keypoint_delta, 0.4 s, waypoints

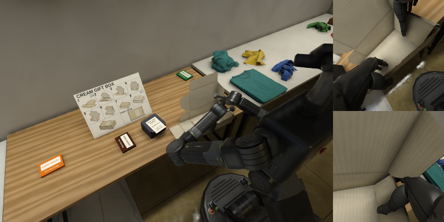R 335 910 892, -16 99 3, 20 0 98, 88, tips 16 -6 124, 21 96 125, 4 98 125, -12 101 122, -28 101 104. L 239 908 696, 11 95 -29, 34 -31 -89, 55, tips 19 -45 123, 21 -106 124, 4 -124 120, -12 -106 122, -28 -104 102. Base. Camera 943, -3 72 69, 100 4 0

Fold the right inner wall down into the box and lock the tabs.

R501506498504500510500500490t498501500i500490500m500491500r500493500l500496502 L498512503505488485503501490t500500500i500500501m501496499r500500500l501500500 B500500500
